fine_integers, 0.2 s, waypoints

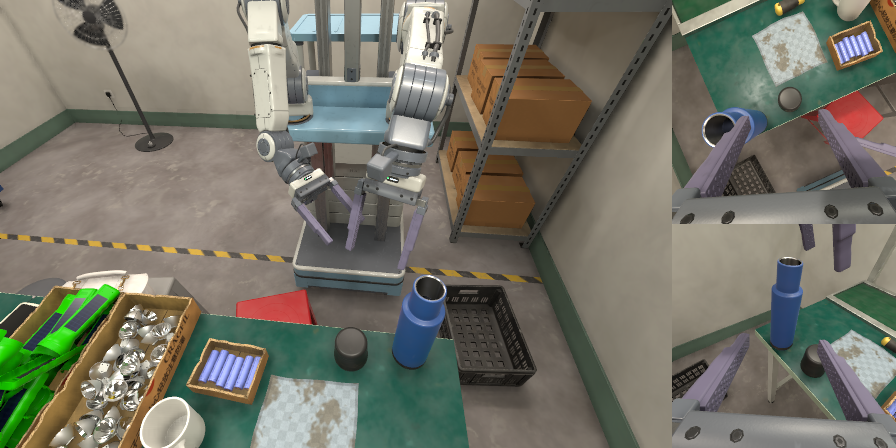R 798 38 985, 60 69 -40, 76 -65 0, 80. L 915 105 1054, 37 -16 -91, -34 -94 2, 80. Camera 1254 91 1451, -70 -11 -70, -12 99 -3
79840,3802,98484,-20957,-9586,-13741,8000,91461,10540,105373,29442,-5012,6139,8000

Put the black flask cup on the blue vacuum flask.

80528,4418,98065,-20967,-9566,-13776,8000,95344,7262,95402,29155,-6132,6638,8000
